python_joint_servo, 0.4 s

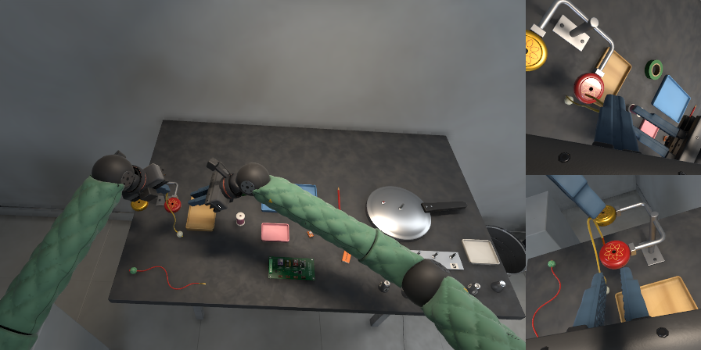R joints 57 -12 -69 73 -111 52 -24, 677 546 160, -4 81 -59, 100 5 0, 18. L joints -9 68 17 111 80 -72 -135, 666 625 200, 48 -26 -84, 41 -78 47, 0. Torso joints 738. Camera 130 299 995, 63 6 -78, 16 -99 5
right.servo_j([1.000, -0.214, -1.206, 1.272, -1.933, 0.912, -0.413])
right.gripper.move(0.018)
left.servo_j([-0.156, 1.191, 0.299, 1.931, 1.396, -1.253, -2.353])
left.gripper.move(0.000)
torso.move(0.738)

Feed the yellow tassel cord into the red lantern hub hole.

left.servo_j([-0.150, 1.192, 0.289, 1.929, 1.394, -1.249, -2.351])
left.gripper.move(0.001)
